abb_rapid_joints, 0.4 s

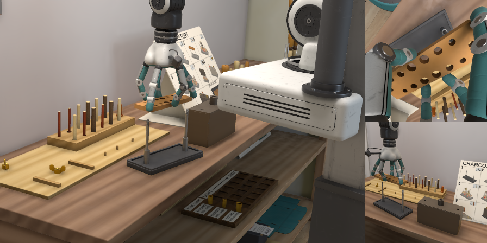R joints -4 20 128 0 32 0, 466 29 176, 0 0 -100, 100 7 0, 57, tips 0 -37 147, 94 -30 143, 21 30 146, -21 30 147, -94 -31 143. Torso joints 745. Base. Camera -531 1188 580, 60 -75 -29, -77 -64 6
MoveAbsJ [-4.0,20.2,127.6,0.1,32.4,-0.3], vmax, fine, tool0;
g_MoveTo 57.1;
Set_thumb [0.0,-36.9,146.7];
Set_index [93.8,-29.9,143.1];
Set_middle [20.8,29.7,146.4];
Set_ring [-21.4,29.5,146.7];
Set_little [-94.0,-30.7,143.0];
Set_torso [745.1];
Set_base [0.0,0.0,0.0];

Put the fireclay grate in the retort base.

MoveAbsJ [-1.7,21.9,128.3,-0.3,30.0,3.2], vmax, fine, tool0;
g_MoveTo 41.6;
Set_thumb [0.0,-30.7,144.7];
Set_index [91.6,-29.9,144.1];
Set_middle [19.2,24.6,144.6];
Set_ring [-19.8,24.4,145.4];
Set_little [-91.8,-30.2,144.2];
